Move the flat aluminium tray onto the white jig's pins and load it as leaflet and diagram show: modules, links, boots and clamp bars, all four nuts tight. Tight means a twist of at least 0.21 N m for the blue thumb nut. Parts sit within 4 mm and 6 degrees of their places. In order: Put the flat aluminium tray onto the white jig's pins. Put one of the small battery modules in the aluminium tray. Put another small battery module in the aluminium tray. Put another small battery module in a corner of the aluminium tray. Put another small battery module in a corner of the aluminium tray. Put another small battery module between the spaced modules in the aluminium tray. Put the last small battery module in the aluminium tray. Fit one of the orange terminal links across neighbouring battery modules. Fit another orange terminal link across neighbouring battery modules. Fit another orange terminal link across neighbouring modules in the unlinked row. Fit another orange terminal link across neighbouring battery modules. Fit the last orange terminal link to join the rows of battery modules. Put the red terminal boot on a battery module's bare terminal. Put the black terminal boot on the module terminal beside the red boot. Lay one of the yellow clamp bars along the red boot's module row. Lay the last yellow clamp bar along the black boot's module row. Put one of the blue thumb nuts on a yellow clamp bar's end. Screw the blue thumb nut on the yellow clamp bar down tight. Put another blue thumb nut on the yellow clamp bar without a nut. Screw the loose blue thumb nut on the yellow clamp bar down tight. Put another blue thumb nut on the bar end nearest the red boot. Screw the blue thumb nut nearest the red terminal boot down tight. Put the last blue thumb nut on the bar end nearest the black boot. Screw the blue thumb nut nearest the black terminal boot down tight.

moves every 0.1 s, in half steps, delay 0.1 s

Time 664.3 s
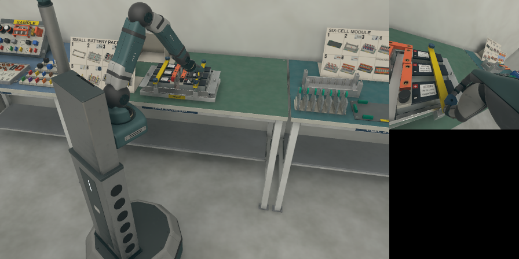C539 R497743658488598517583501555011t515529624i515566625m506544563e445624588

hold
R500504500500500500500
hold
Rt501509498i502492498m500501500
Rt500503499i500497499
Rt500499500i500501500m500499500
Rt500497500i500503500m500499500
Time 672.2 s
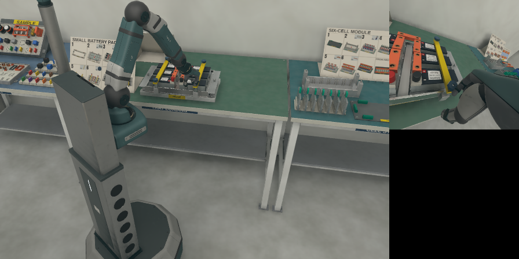C539 R490743650485598510581507558021t515520625i515568624m506544574e441621584

R498502538i501505501
R512504529i500508502
R518504522i499512502
R524504513500502500500i498516503
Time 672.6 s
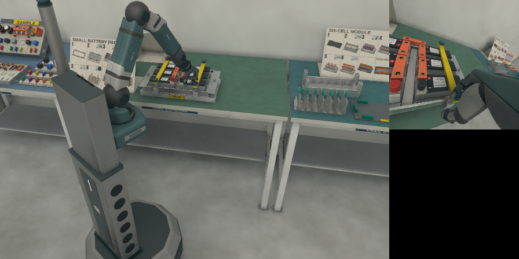C539 R490743657485598510579506560018t515520625i518562623m506544574e442623587

R528504502500504502500i498518503
R521502496500504502500i498516502
Ri498510500
R502500498i498503500
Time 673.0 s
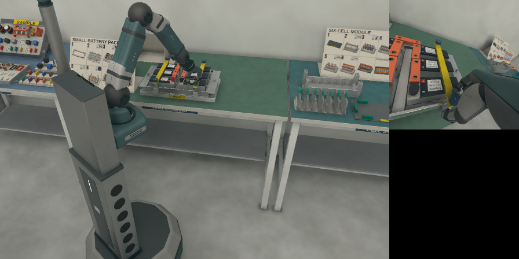C539 R494744657484598510581507558027t515520625i516581626m506544574e444624588

Ri499495500
R500500500i500492500
R500500500
R500500500i500496499
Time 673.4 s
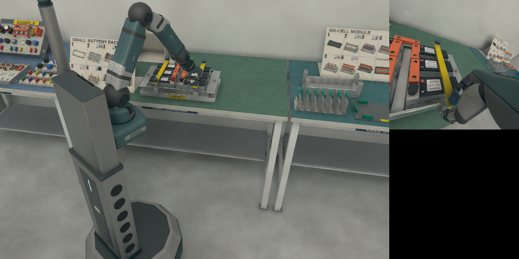C539 R494744657484598510581507558026t515520625i515578626m506544574e444624588

R507500493500502500500i500495499
R513500488500504500500
R510500482500504500500i500495499
R506500479
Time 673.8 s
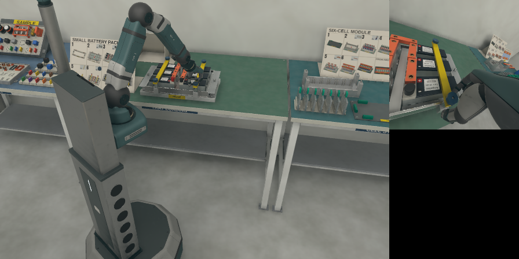C539 R495744656484598510582507557025t515520625i515576625m506544574e444624588

R501500478500502500500
R493500476500502500500i500494500
R486500477i501494500
R481500482i501493500
